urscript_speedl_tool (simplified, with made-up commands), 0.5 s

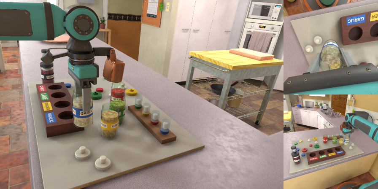R -149 281 555, 1 100 0, -54 1 84, 57. Camera 432, 4 40 92, 100 -9 0

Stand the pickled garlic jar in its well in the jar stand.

speedl(in_tool([0.020, 0.176, 0.027, -0.01, 0.01, -0.37]), a=5)
rq_move(145)
